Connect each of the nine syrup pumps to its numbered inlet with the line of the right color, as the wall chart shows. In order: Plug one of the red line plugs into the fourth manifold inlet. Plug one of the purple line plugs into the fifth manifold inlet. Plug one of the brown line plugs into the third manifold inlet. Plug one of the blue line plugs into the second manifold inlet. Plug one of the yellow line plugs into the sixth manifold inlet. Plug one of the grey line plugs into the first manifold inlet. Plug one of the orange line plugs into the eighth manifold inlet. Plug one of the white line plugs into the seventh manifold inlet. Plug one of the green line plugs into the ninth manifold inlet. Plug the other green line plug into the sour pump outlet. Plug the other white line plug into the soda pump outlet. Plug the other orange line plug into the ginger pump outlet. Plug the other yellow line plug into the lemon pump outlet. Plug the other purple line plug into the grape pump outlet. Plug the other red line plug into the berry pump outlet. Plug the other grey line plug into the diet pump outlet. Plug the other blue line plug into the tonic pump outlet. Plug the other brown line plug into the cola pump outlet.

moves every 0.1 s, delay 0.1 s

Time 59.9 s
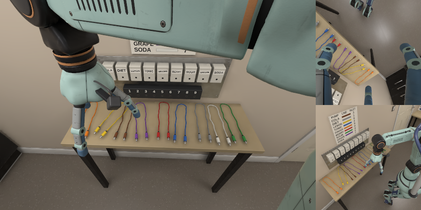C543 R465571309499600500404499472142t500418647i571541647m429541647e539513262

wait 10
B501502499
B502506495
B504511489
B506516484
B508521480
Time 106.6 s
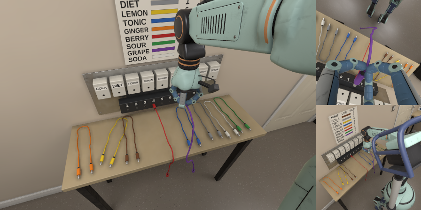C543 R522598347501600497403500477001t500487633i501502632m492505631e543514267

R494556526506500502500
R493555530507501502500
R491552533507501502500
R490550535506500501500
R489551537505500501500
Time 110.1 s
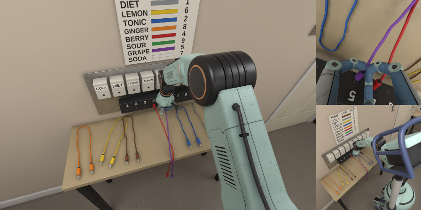C543 R508653397496598517403500478001t500487633i501502632m492506632e530545315

Rm523486476
hold
hold
R499499506
R499498506
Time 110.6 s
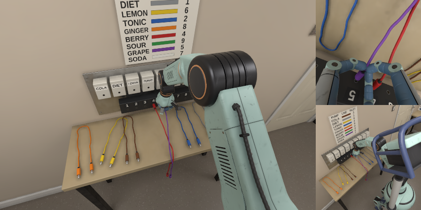C543 R508653397496598517403500478001t500487633i501503632m492506632e530545315

R498498505
R498500505
R500501506
R501501506
hold
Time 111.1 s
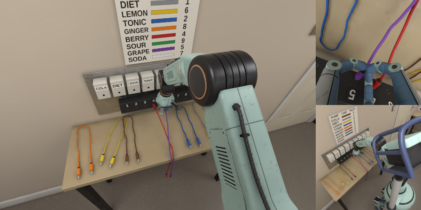C543 R508652397496598517403500478001t500487633i501503632m492506632e530545315

R499501506
hold
R498501506
hold
hold
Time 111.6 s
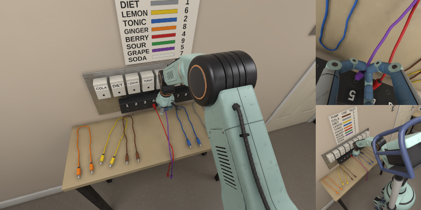C543 R508653397496598518403500477001t500487633i501502632m492506632e530545315

hold
hold
R500500500
R502500494
R502500491499500500500
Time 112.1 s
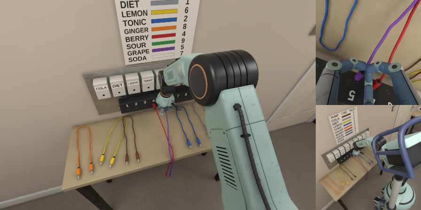C543 R508653395495598518403500477001t500487633i501502632m492505632e530543313

R503500489497500500500t500519485i477485475m521487479
R505501485495500499500t500516488i481487480m517489484
R506502483494500498500t500512491i485490486m513492489
R504501488t500511493i487491489m511493491
hold
